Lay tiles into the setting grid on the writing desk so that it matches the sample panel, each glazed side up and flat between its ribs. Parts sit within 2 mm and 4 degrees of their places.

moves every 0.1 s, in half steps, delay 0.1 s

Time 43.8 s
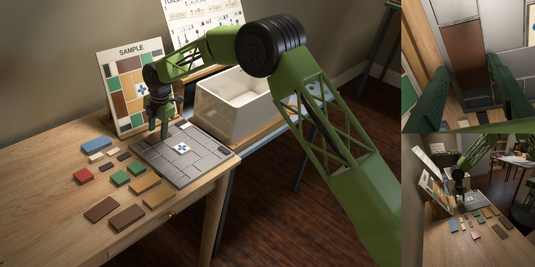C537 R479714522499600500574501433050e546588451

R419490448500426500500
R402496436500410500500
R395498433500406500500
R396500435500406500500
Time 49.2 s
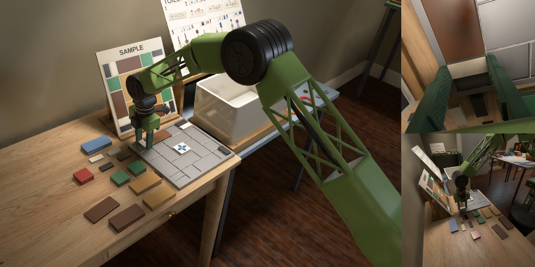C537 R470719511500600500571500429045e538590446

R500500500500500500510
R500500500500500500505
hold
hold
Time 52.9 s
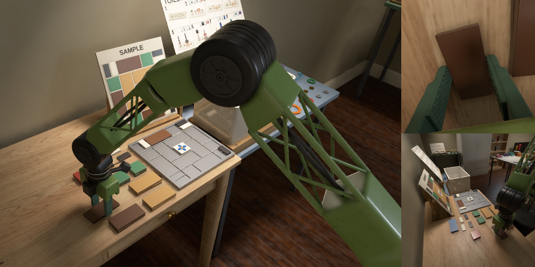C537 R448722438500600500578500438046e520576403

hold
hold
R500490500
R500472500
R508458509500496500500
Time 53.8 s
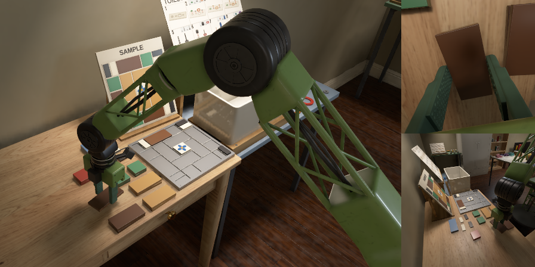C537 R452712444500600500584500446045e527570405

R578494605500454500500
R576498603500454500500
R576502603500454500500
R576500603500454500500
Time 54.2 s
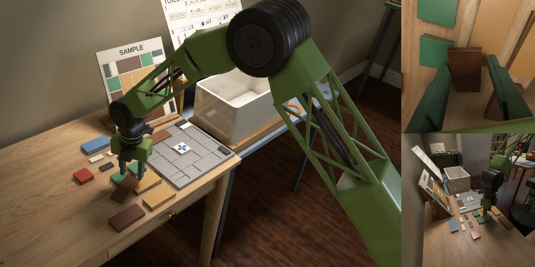C537 R468711465500600500597500476045e537568418

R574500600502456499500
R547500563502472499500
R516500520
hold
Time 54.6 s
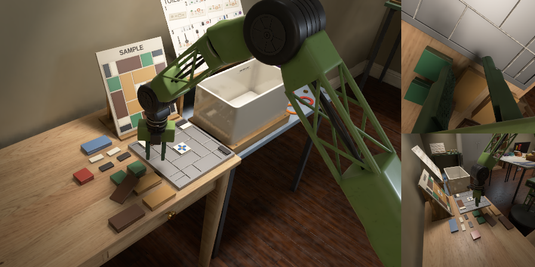C537 R482711485500600500600500505036e546568430

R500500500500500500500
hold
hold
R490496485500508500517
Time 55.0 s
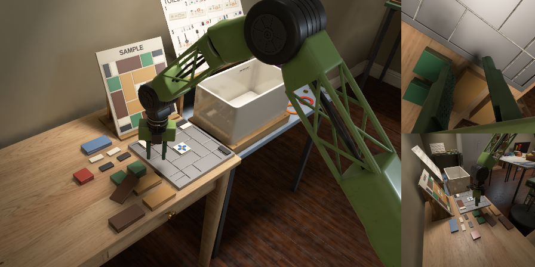C537 R482711485500600500600500506036e546568430

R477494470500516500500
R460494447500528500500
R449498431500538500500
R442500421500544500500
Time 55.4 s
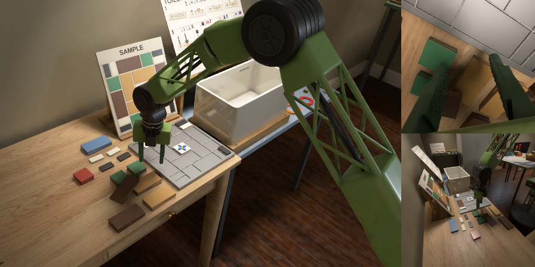C537 R478710478500600500600500494053e543567426

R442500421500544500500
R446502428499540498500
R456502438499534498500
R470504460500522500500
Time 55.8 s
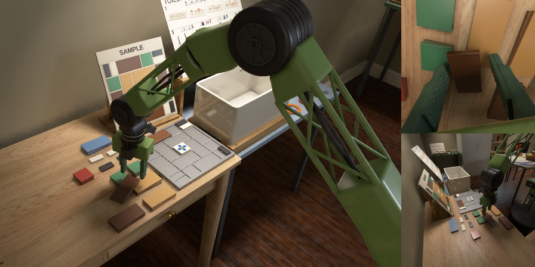C537 R466710462500600500593500463053e536567416

R483502478500512500500
R493502493
hold
hold
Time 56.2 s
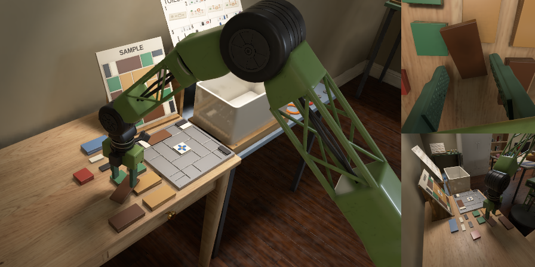C537 R461710456501600500588499453053e533568412

hold
hold
R501502502507500496500
R502502503514500488500
R503504501521500481500
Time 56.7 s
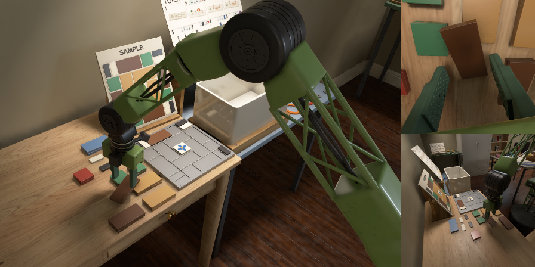C537 R461710456502600502588499453053e532568412

R505504504525500476500
R502504503521500481500
R501504504512498489500
R501520502506500494500
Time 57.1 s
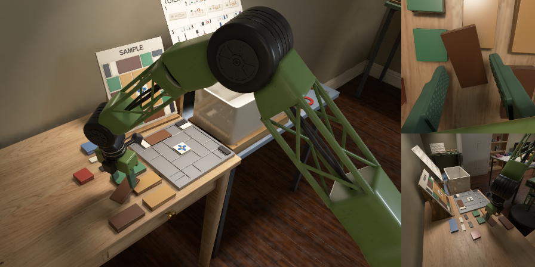C537 R462711457515597517588494453053e527571407

R502538499
R499538498
R500522500
R500512500
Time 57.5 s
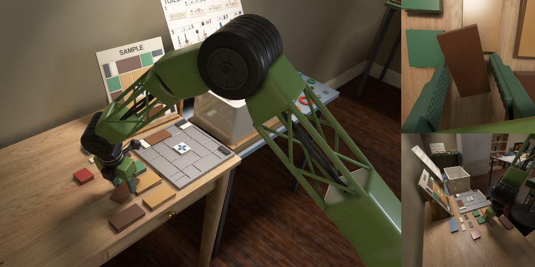C537 R462717457518597519588493452053e523575407

hold
hold
hold
R500500500500500500483
hold
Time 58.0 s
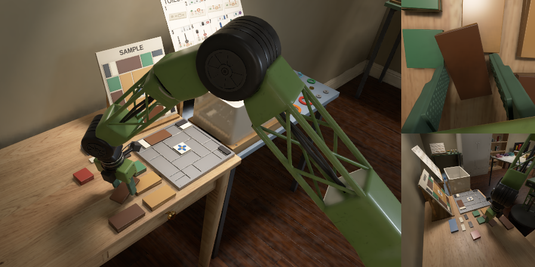C537 R462718457518597519588493452053e523575407

hold
hold
hold
hold
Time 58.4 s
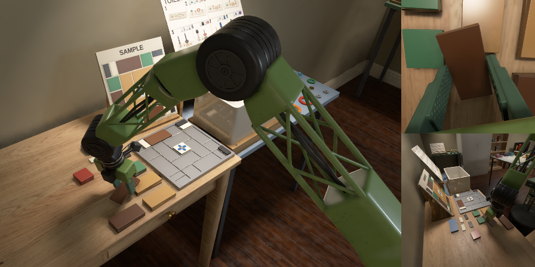C537 R462719457518597519588493452045e523575407

R500490500
R500472500
R506462508498494501500
R517464525496488501500
R536474550492478498500
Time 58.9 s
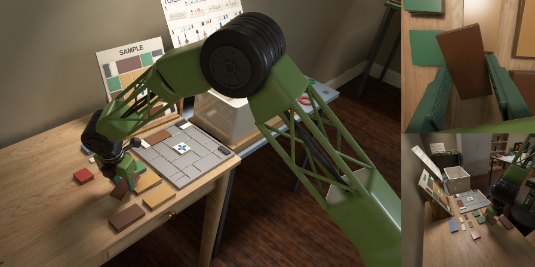C537 R462714457517597519589493454045e525573407

R555482574489466498500
R567492590487458499500
R570496593486456500500
R568500594487454502500
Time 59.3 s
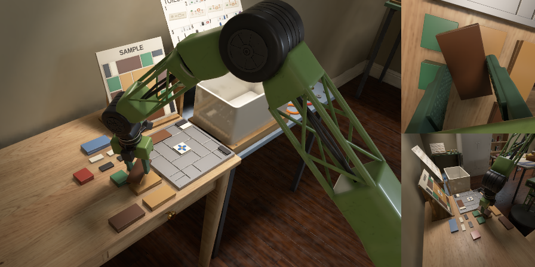C537 R475710474514598515597489480045e537569420

R568500594488454501500
R570498593489454502500
R569500591489456502500
R570500593489456502500
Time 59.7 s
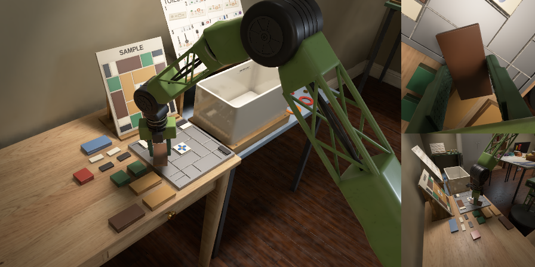C537 R488710492509599510599490511045e546568430

R568500594492454503500
R568500594492454503500
R567502592491454504500
R565510589492456506500
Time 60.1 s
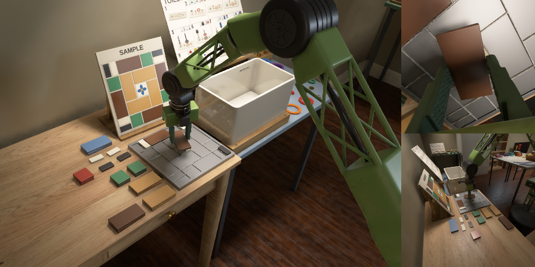C537 R502710512505600505590494544045e557570444

R559518581494460506500
R546520561498470504500
R527522537498482501500
R511514517498492501500
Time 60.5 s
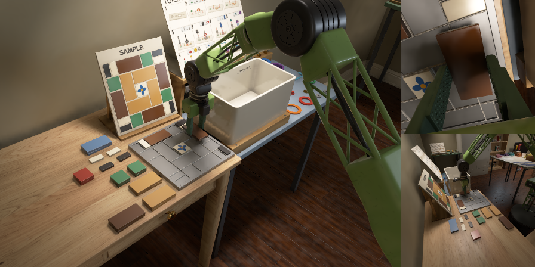C537 R515713529500600501574499568045e565576456

hold
R502500499500498500500
hold
R500500500
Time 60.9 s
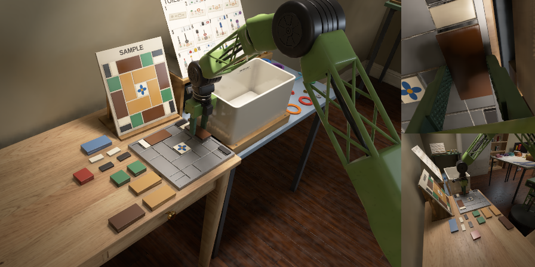C537 R516715531500600500571500571045e566578458

R500504500
R498514501
R498520501
R500516500
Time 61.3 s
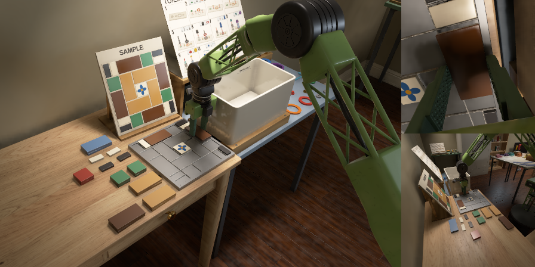C537 R516717531500600500571500571045e565579459

R500508500
hold
hold
hold
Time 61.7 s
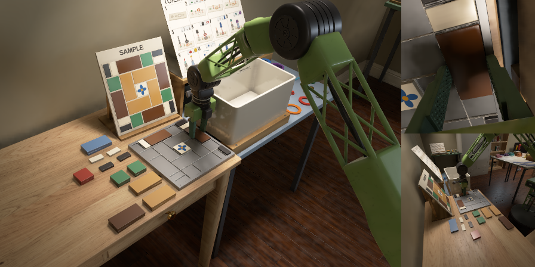C537 R516719531500600500571500571045e565580460

R500502500500500500510
R500500500500500500505
hold
hold
R500492500
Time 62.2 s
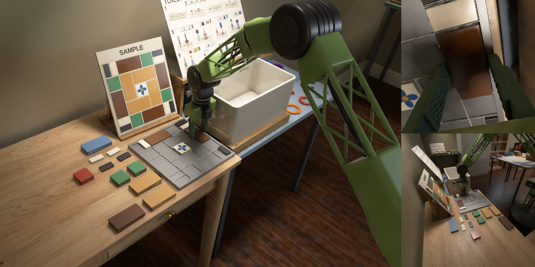C537 R516719531500600500571500571050e565580460

R500478500
R488470493
R467474486
R436482473
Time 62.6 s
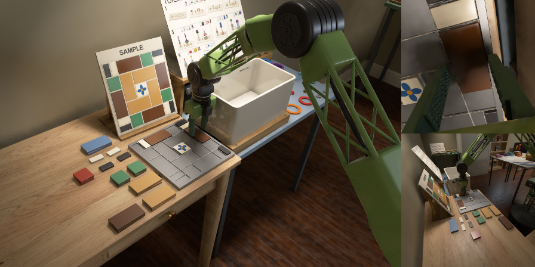C537 R515715531500600500571500571050e566578458

R404490461
R381496452
R376500448
R376500448
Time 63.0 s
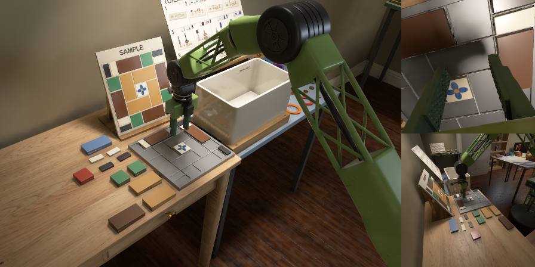C537 R496712523500600500570500571050e555580452

R376500448
R377502450
R377504450
R382510454
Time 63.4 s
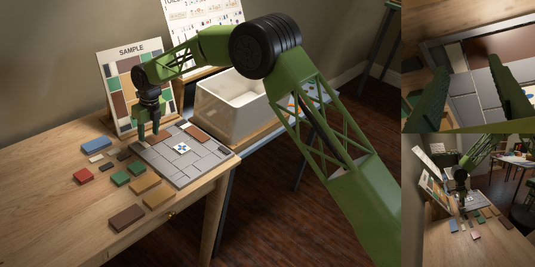C537 R470712512500600500571500571050e540587445

R394518458
R420524467
R451524477
R477516491
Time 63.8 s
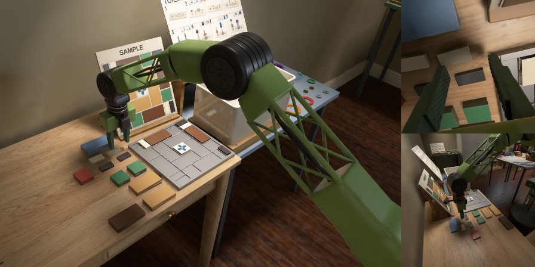C537 R448716503500600500571500571050e526597439

hold
hold
hold
hold
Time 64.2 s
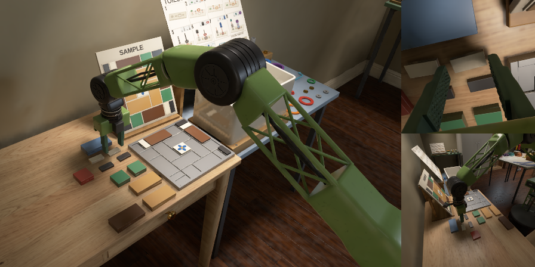C537 R445718502500600500571500571050e524599439

R500512500500496500503
R500522500500492500500
R500524500
R500514500500498500500
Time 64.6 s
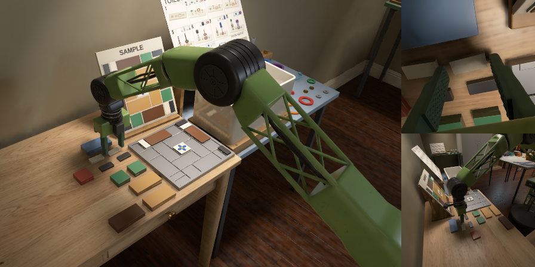C537 R445720502500600500568500573053e524601439

hold
R500502500
hold
hold
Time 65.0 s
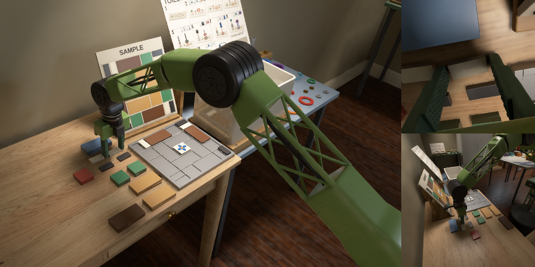C537 R445722502500600500568500573053e524602440

R500500500500500500482
hold
hold
hold
R500498500
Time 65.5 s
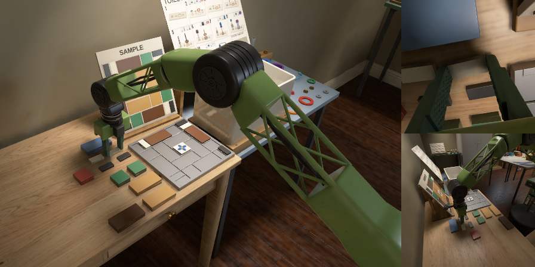C537 R445722502500600500568500573045e524602440

R500482500
R503464498
R522452490
R544454480
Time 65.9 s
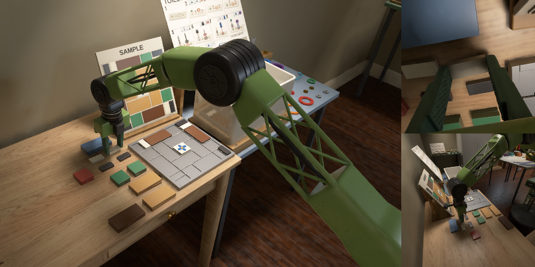C537 R445718502500600500568500573045e525599439

R578466465500502500500
R605480451
R620488446499502498500
R622494445499504498500
